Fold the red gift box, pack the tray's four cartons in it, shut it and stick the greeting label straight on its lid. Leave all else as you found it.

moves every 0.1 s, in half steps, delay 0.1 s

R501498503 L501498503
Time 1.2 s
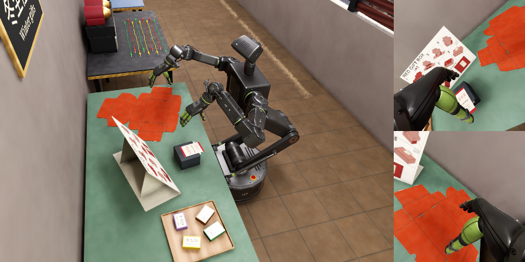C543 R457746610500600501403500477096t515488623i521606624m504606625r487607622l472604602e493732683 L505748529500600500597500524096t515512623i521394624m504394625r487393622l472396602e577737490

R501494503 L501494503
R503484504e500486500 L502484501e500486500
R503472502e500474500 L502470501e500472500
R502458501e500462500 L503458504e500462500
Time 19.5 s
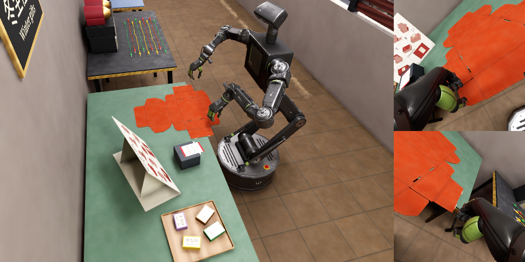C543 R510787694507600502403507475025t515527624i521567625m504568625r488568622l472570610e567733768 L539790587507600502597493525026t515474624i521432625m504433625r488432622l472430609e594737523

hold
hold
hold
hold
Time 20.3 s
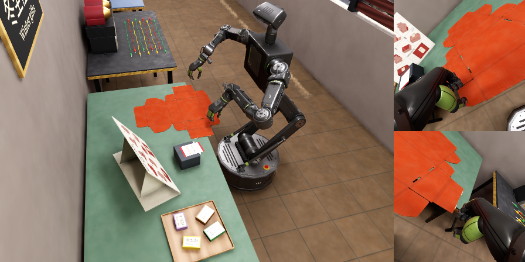C543 R510787694506600502403506476025t515527624i521567625m504568625r488568622l472570610e567732768 L539790587505600502597494525026t515474624i521432625m504433625r488432622l472430609e594737523

R513498482500506537500 L513498473504510537500
R511498481499506538500 L513498473503512539500
R511502481497506537500 L510500474503512539500
R511502481497506537500 L509500475502510538500
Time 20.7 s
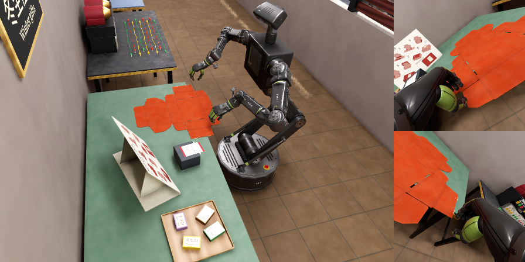C543 R512788690476597501405477481025t515527624i521567625m504568625r488568622l472570610e570738767 L540789581476597506596523516026t515474624i521432625m504433625r488432622l472430609e614735517

R508502482495506538500 L508500474500510537500
R507502483493506537500 L508502474500510537500
R508502482493506537500 L508502474499508538500
R508502482491504536500 L508502474497506537500
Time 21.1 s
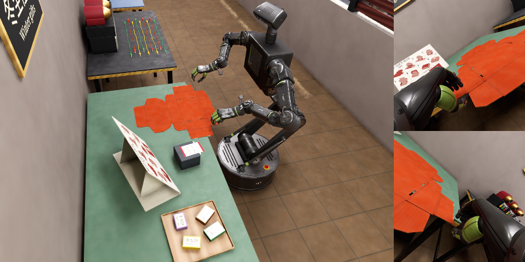C543 R512788686451587497414451487025t515527624i521567625m504568625r488568622l472570610e576748765 L541789576451587508587549509026t515474624i521432625m504433625r488432622l472430609e627733515

R506502481489502535500 L507502476496506539500
R506504481488498537500 L506502478496504539500e513504501
R506504481488496537500 L505506480496502539500
R505504482487494536500 L500510484496502539500
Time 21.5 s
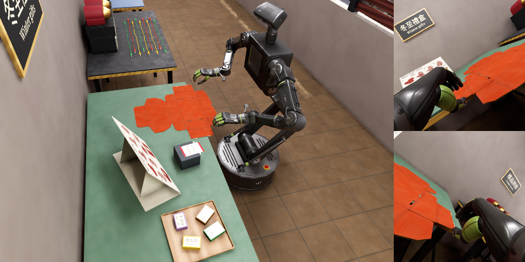C543 R513788682433573491427432492025t515527624i521567625m504568625r488568622l472570610e581755762 L542790571431572508573569505026t515474624i521432625m504433625r488432622l472430609e631733516

R502508488485492535500 L499520490495500538500
R501514494486488533500 L498522492496500539500
R496518503489486533500 L497524494496498539500
R494520506489484533500 L497524494497496537500
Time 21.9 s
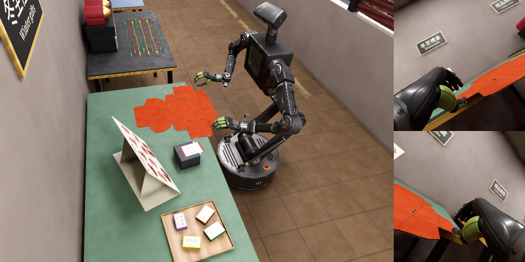C543 R513790680418553480446416496025t515527624i521567625m504568625r488568622l472570610e585760760 L541793569413550506550587502026t515474624i521432625m504433625r488432622l472430609e629742518

R494522506489480533500 L496524495499496538500
R493522508490480531500 L494524494499496538500
R492522507492480530500 L495526493499496538500
R494522506494478531500 L495524493501494535500
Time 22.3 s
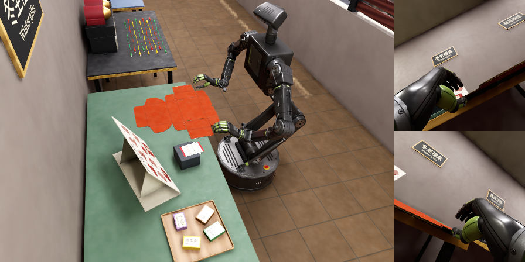C543 R511794681411531466468405498025t515527624i521567625m504568625r488568622l472570610e585762758 L540797567403523503523597502026t515474624i521432625m504433625r488432622l472430609e624755525

R493520508496478532500 L497514496500496521500
R494520506496480528500
R496512503497486517500
L500498500500500500500
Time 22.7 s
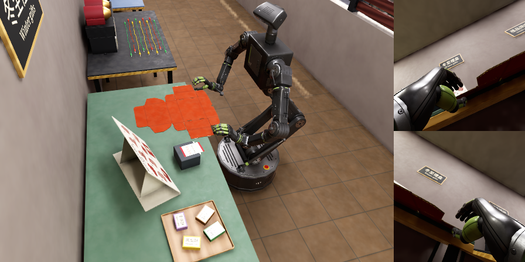C543 R510798682413510451490401498025t515527624i521567625m504568625r488568622l472570610e581767752 L540800567401510502510599503026t515474624i521432625m504433625r488432622l472430609e621762531

hold
L500500500
R499500502
hold
hold
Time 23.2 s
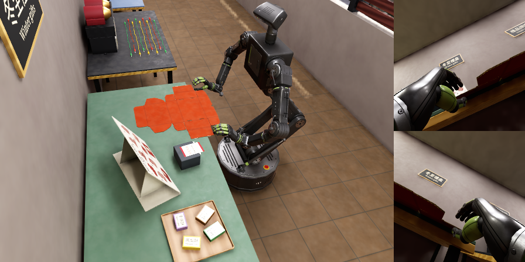C543 R510799682413510451490401498025t515527624i521567625m504568625r488568622l472570610e580767752 L540800567401510502510599503026t515474624i521432625m504433625r488432622l472430609e621763531

L497500501
hold
L500498500
hold
hold
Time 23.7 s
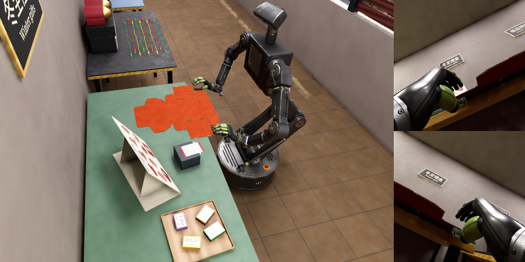C543 R510798682413510451490401498025t515527624i521567625m504568625r488568622l472570610e580767752 L540800567401510502510599503026t515474624i521432625m504433625r488432622l472430609e621763531

R484500491 L483502502
R466502483t500504501i500496501m500495500r500494500l500494500 L467502506500498500500t500496500i500505500m500505500r500505500l500505500
R459502479500498500500 L457502508
R462504481t500505500i500495500m500494500r500494499l501494500 L461504508500498500500t500496500i500505500m500505500r500505500l500505500
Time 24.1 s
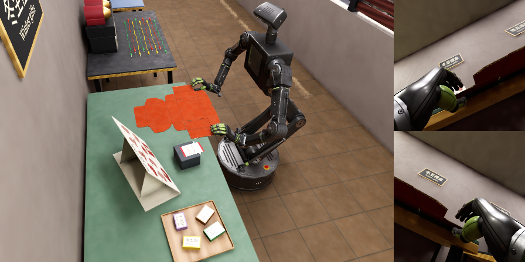C543 R504799679414510451490401498020t515530625i521564626m504564626r487563622l472565610e578769749 L534800568400510501510599503020t515471624i521436625m504437625r488436622l472434609e618764533

R476502489t500506500i500493500m500494500r500494499l501494500 L477502503t500496500i500505500m500505500r500505500l500505500
Ri500493500m500494500r500494500l500494500 Li500505500m500505500r500505500l500505500
Rt500505500i500493500m500494500l500494500 L500498500t500497500i500505500m500505500r500505500l500505500
R503498499t500505500i500492500m500494500r500495500l500494499 Lt500496500i500506500m500505500r500505500l500505500
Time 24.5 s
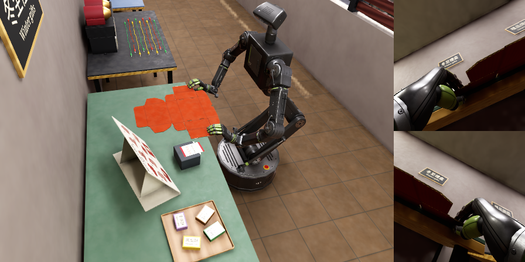C543 R501799678414510450490401498006t515536625i521556626m504557626r487557622l472558610e576770747 L531801568400510500510599503010t515467624i521442626m504442626r488442622l472440609e616765534

Rt500505499m500494499r500495500l500495499 Li500506500m500500499r500505500l500505500
R500498500t500504499r500495500l500497500 Lt500496500i500501499m500499499r500501500l500505500
Rt500505498i500497498m500499499r500493500l500495500 Lt500496500i500500499
Rt501510497i499495498m500499499r500498499 Lt500496500l501501500
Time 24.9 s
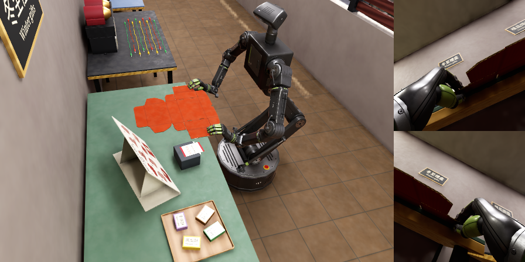C543 R501799678414510450490401498000t515537625i521552626m504553625r487551623l472552609e576770747 L531800568400510500510600503004t515463624i521444626m504442625r487443622l472445610e616765534

Rt501513495i499494497r501497499 Lt500496500
R500498500502500497500m500498499r501497498 L500500500502500497500t499496500
R499490502504500484500i500494498 L501492498504500484500t500499499i500502499r500502499e505478480
R497480501507502472500t501512496 L501482498507500472500t500496498i499504499m500501500
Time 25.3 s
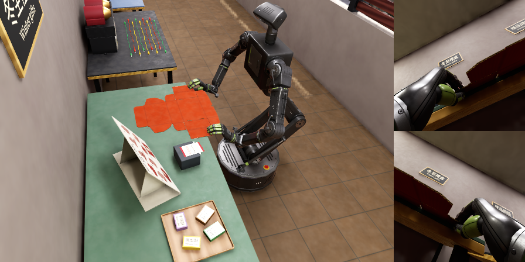C543 R501799677414512450488401496000t515538624i521552625m504553625r487551622l472550609e576769748 L531801568401512500512599503002t515460624i521443626m504442625r487443622l472445610e616765534

R497472501508502465500r500498499 L500472500511500465500t501491496i499506498m500502499l500502499
R497468501509500464500 L499468497512500463500t501489496
R495462502509500464500 L497462496509500464500m500502499
R493458501510502462500e493438542 L496456495509500464500t500490497
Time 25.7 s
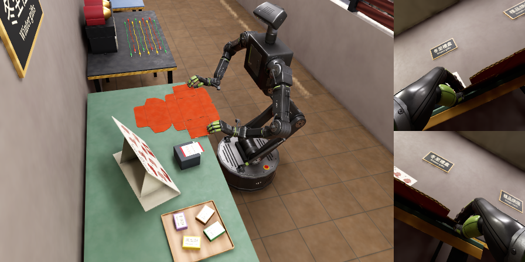C543 R501793677422540452460409489000t516537624i521552626m504553625r487551622l472549609e578757759 L530795568408540502540591511000t516459624i521445625m504443624r487444622l473447609e621753524

R492456502510502462500e488436537 L496454495509500464500
R492456502510502462500e487438532 L496454495509502464500
R490456501509502464500e483440527 L494454494509502464500
R493458501508502465500 L494456494510500466500
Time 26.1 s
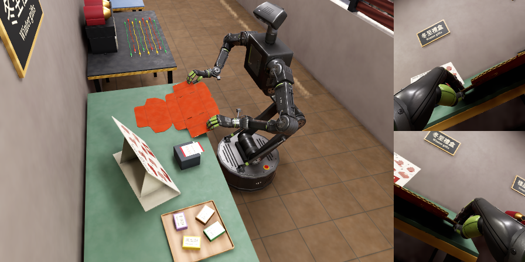C543 R501786677434560456440422484000t516537624i521552626m504553625r487551622l472549609e576747765 L530788568420560506560578516001t516460624i521444625m504443624r487444622l473447609e624743519

R495474502506502478500 L497472496506500478500
R498490503503502490500
hold
hold
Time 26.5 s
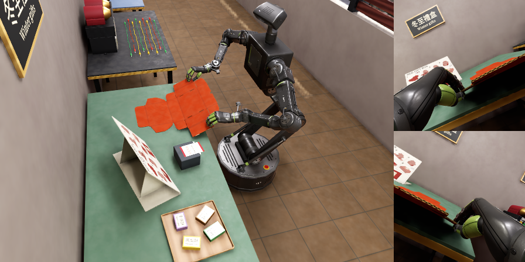C543 R500782677442569458430431482001t516537624i521552626m504553625r487552622l472549609e573740768 L530783568429570508570569518001t516460624i521444625m504443624r487444622l473447609e626736516

R494482503504502484500 L496482495504498484500
R490466501509502468500 L492466493508498470500
R488460500510502462500 L492460493509500464500
R490466501511502460500 L492464493510500462500
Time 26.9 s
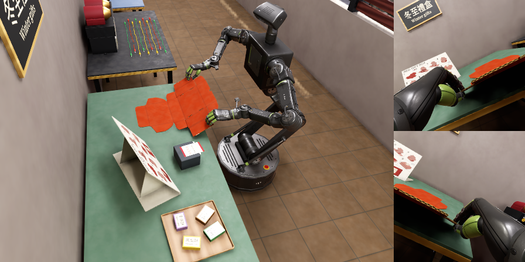C543 R500777676454580461420444479001t516537624i521552626m504553625r487552622l472549609e570733769 L529778568441580511580556521001t516460624i521444625m504443625r487444622l473447609e626730514

R492470502511502460500t500513496r501496498 L492466493510500462500
R492470502511502460500 L491468492508500461500
R492472502511502460500 L490470494508500461500
R493472501511500460500 L490470494510500462500
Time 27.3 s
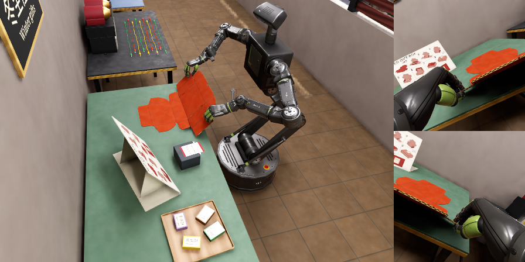C543 R499771676477592467408469476001t515536625i521552626m504553625r487552622l472549609e564728768 L528773567465592518592530524001t516460624i521444625m504443625r487444622l473447609e623724513

R491472500509500459500 L491472492510500462500
R492474498509500459500 L491474492507500463500
R490480497511500460500 L488480493508500461500e455482502
R489486499511500460500 L486488492508500461500e449482505
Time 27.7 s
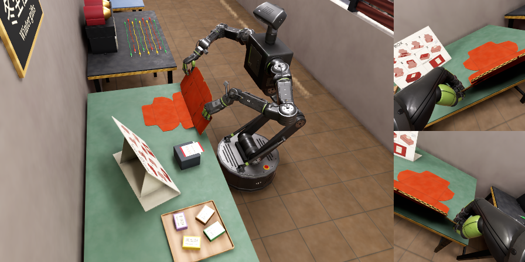C543 R498767676504597474403497475001t515536625i521552626m504553625r487551622l472549609e556729762 L527768567491596525597503525001t516460624i521444625m504443625r487444622l473447609e615720513

R488492498511502460500e448502462 L485492494508500461500
R489494496511502460500 L485494494508500461500t499490496
R489496496510500462500 L485496494510500462500
R489500496508500461500 L487502495509500464500
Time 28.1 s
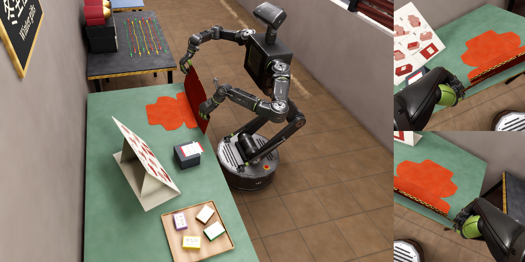C543 R496766675530594481406525476001t516536625i521552626m504553625r487551622l472549609e545729754 L524767566517593532594474524001t515460624i521444625m504443624r487444622l473447609e604718516

R489502496508500461500 L487506495509500464500
R486506497510500462500 L484508496509500464500
R482510495510500462500 L481512494507502463500
R482514495510500462500 L481516494507502463500
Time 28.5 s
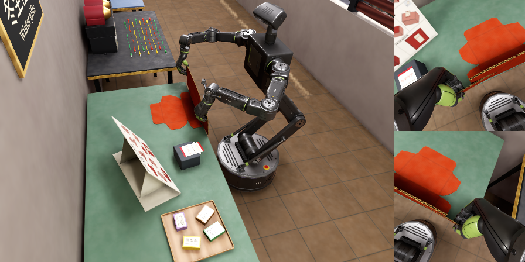C543 R493767675555583487417552479001t516536625i521552626m504553625r487551622l472549609e536730743 L521768565542583537583449521001t515459624i521444625m504443624r487444622l473447609e591718520

R482518495509500464500 L481520494509500464500
R482522495509502464500 L481524494509500464500
R485526494510502462500 L485532494507500463500
R485528494510500462500 L482532495507500463500
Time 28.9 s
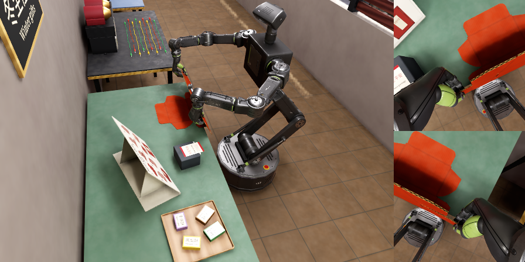C543 R489771674575565492434574484000t515537625i521552626m504553625r487551622l472549609e528731729 L518773564563565543566426516000t515460624i521445625m504444624r487444622l473447609e578721529

R486528497509500464500 L482530495509500464500
R488526498508500465500 L484528496507500467500
R494514499505500480500 L492516498505500480500
hold
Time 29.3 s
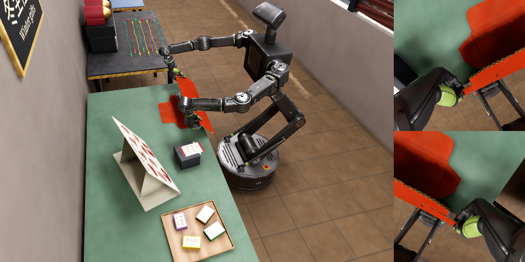C543 R487776673588547496453587488000t515537624i521552626m504553625r487551621l472549609e524731716 L515777563575548545548413512000t515460624i521445625m504444624r487444622l472447609e567723539

R504496500502502501500
Rm500499500
R503500499500500500500
R502500501
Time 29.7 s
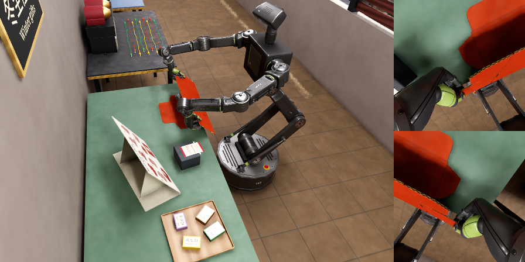C543 R487776673588547495453587488000t515537625i521552626m504553625r487551622l472549609e523731713 L515777563576547546547413511000t515459624i521445625m504444624r487444622l472447609e565724542

hold
hold
hold
L506498501
R505496503 L506496501
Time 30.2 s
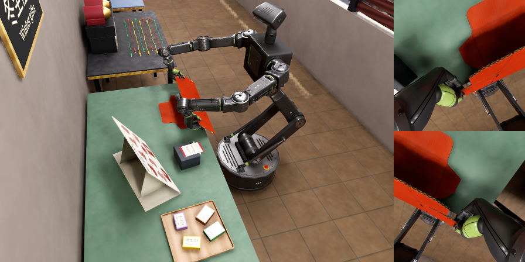C543 R487776673588547496453587488000t515538624i521552626m504553625r487551621l472549609e523731714 L515777563576547546547413511000t515459624i521445625m504444624r487444622l472447609e565724542

L506498501
R503498502
hold
hold
R508486502497500514500 L509486500496500516500
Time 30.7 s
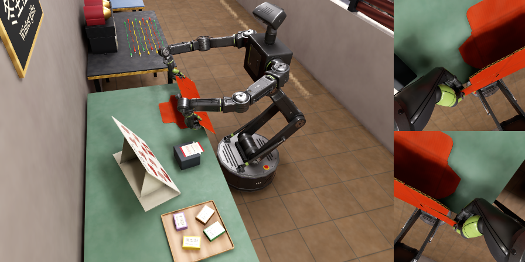C543 R487776673588547495453587488000t515537625i521552626m504553625r487551621l472549609e523731714 L515777563576547546547413511000t515459624i521445625m504444624r487444622l472447609e566724541

R515476506494500531500 L517474503492500530500e554482441
R521468507492500539500 L522468506491498536500e563476437
R521468507490500538500 L522468506490498538500
R518470505490500538500 L520470505490500538500
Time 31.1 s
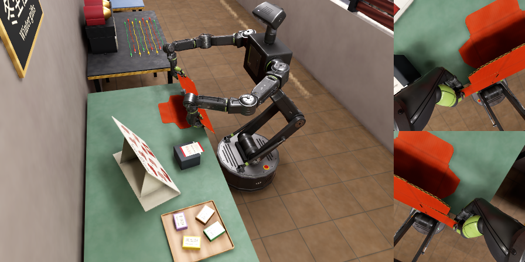C543 R490772674576565493435574484000t515538624i521552626m504553625r487551621l472549609e529731731 L518774564564564543564425516000t515459624i521445625m504444624r487444622l472447609e579720528

R515472506490502538500e531490563 L519470504492500539500
R515474506490502538500 L519472504492500539500t501491497l499500500
R518476505490500538500 L519474504492500539500
R519482506490500538500 L519480504491498536500
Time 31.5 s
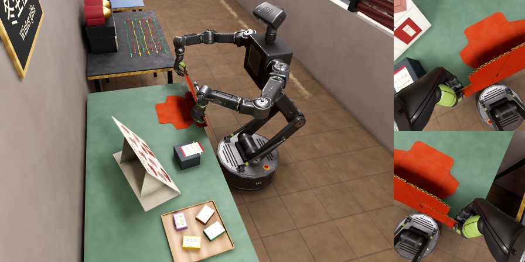C543 R492768674558580488419555480000t515538624i521552626m504553625r487551622l472549609e534730741 L520769564546580538581445520000t515459624i521445625m504444624r487444622l472447609e589718522

R517488507493500537500 L520488505491498536500
R517492507493500537500 L520492505490500538500
R515492506490500538500 L520494502490500538500
R517494507490502538500 L520492502493500537500
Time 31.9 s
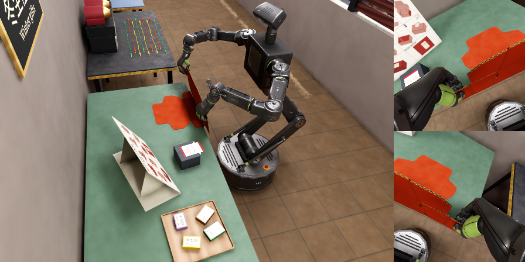C543 R495765675531593482406526476000t516538624i521552626m504553626r487551621l472549609e546729755 L523767565518593531594474524000t516459624i521445625m504444624r487444622l472446609e605718515

R517494507492502539500 L519492504493500537500
R516496509492500539500 L519496504490500538500
R514498508490500538500 L517500503490500538500
R512504507490500538500 L515504502491500536500
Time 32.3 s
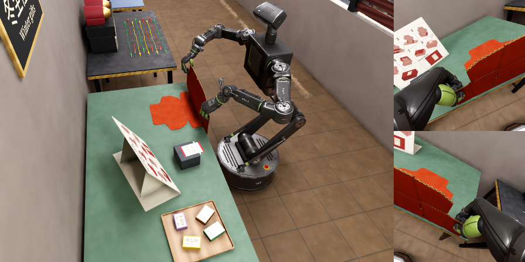C543 R498765676504597475403497476000t516538624i521552626m504553626r487551621l472549609e556727763 L526766566491597524597503524000t516459623i521444625m504444624r487444622l472446609e616719513

R509508508492502539500t499512496i499492497 L513508501491498536500
R508510507492502539500 L513512501490498538500
R508510507492500539500 L513512498492500539500
R509512508492500539500 L513512498492500539500
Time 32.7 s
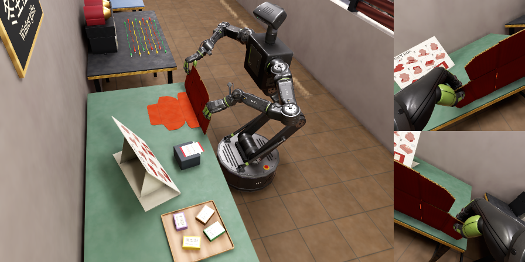C543 R499766676477592468408469477000t516539624i521552626m504553625r487551621l472550609e565726768 L527767567465592517592531523000t516458623i521444625m504444624r487445621l472446609e625722513

R509512508492502539500 L513514498491498536500
R508516507492502539500 L510518499491498536500t498493498i500507498r500501500l501501500
R506520506492500539500 L508522498490498538500e507524504
R507528504491500541500 L508530498490498538500e499530506
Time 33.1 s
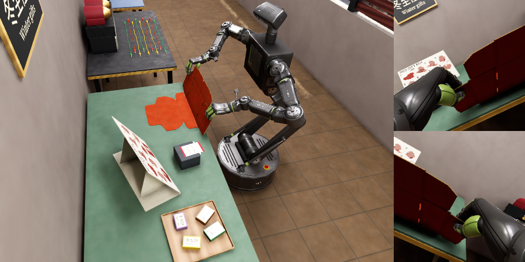C543 R501768676456582463418447479000t516539624i521553626m504552625r487550621l472550609e569727770 L529769567444582513582553520000t516458623i521444626m504444624r487445621l472446609e628725513

R507532504491500541500 L508534498490498538500e493538508
R507536504492500539500 L508538498490498538500
R507536504492500539500e509552484 L505538498490498538500
R507536504490500538500e509556480 L505538498490498538500
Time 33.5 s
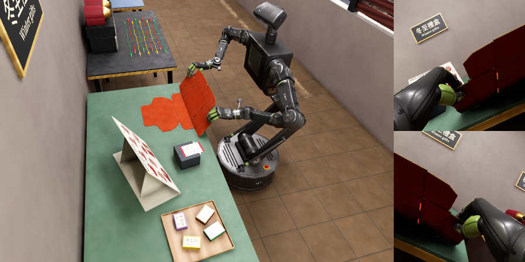C543 R502775677434561457439422484000t516539624i521553626m504552625r487550621l472550609e573739768 L530776567421561507561578515000t516458624i521444626m504444624r487445621l472446609e626735516

R505538503490500538500 L505540498490500538500
R505550503492500539500t498511496l501499500 L503550499490500538500
R503558502492500539500 L501558498490498538500
R503566502490500538500 L501566498490498538500
